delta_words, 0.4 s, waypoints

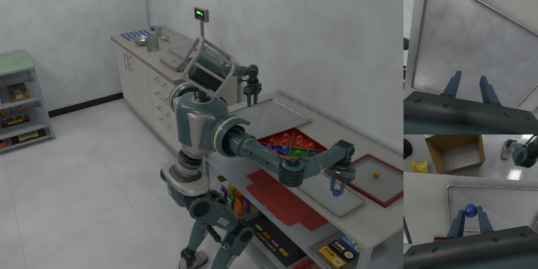R 532 1032 1201, 0 100 -2, -74 1 67, 28. L 260 986 1961, 1 100 0, 75 -1 66, 43. Base. Camera 1118, -2 52 85, 100 5 0

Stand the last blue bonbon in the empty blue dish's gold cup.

R right 2 up 2 away 151 ccw 15 close 2 L right 0 B500500500
